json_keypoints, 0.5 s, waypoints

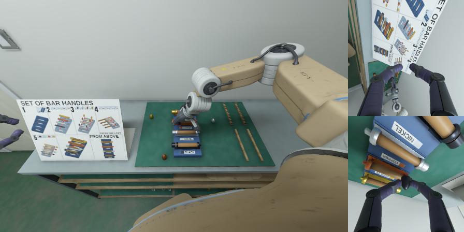R 438 -237 909, 43 5 -90, -10 99 0, 15, tips 0 -17 145, 0 15 146. L 461 269 1132, 55 -50 -67, 77 -1 64, 14, tips 0 16 146, 0 -15 147. Base. Head -26 49. Camera 88 -36 1412, 59 -29 -75, -44 -90 0
{"right": {"points": [386.2, -242.9, 1016.9, 440.3, -254.4, 909.0, 436.6, -219.5, 909.1], "thumb": [0.0, -16.6, 144.9], "index": [0.0, 15.1, 145.8]}, "left": {"points": [395.2, 329.2, 1211.7, 474.0, 268.6, 1142.4, 448.0, 268.7, 1120.9], "thumb": [0.0, 15.6, 145.8], "index": [0.0, -14.8, 146.7]}, "base": [0.0, 0.0, 0.000], "head": [-0.452, 0.850]}

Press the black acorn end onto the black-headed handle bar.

{"right": {"points": [387.9, -238.6, 1016.9, 441.3, -243.4, 909.1, 439.1, -223.2, 909.0], "thumb": [0.0, 12.0, 129.4], "index": [0.0, -25.9, 119.3]}, "left": {"points": [397.9, 334.5, 1209.8, 476.6, 274.0, 1140.3, 450.6, 274.1, 1118.9], "thumb": [0.0, 15.7, 145.8], "index": [0.0, -14.6, 146.9]}, "base": [-6.0, -10.1, -0.046]}
